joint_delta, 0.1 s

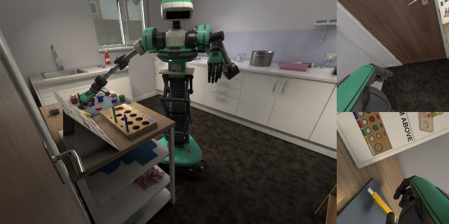R joints 17 57 -25 84 14 -63 36, 482 -551 902, -15 -43 -89, 92 -38 3, 17, tips 17 25 106, 17 69 108, 7 44 74, -10 40 66, -22 40 59. L joints 19 40 0 132 39 -104 27, 420 267 1128, 0 0 -100, -100 0 0, 96, tips 15 12 123, 21 -106 124, 4 -106 125, -13 -107 122, -28 -104 102. Torso joints 377. Base. Camera 1271 239 1347, -86 -22 -46, -23 97 -3

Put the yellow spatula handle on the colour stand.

R505496492486503510480501t501500500i501500500m500500500r500500500l501500499 B500500500
